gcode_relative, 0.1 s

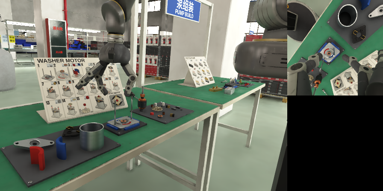R 568 62 163, 2 1 -100, 93 35 2, 61, tips 0 -52 176, 30 124 157, 0 33 178, -30 125 157. Base. Camera 184 688 328, 37 -90 -24, -92 -39 5

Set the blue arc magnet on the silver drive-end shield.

G91 G1 X1.7 Y10.5 Z0.2 A0.0 B-0.1 C1.6 S41.2
M100 (thumb) 0.0 3.5 0.0
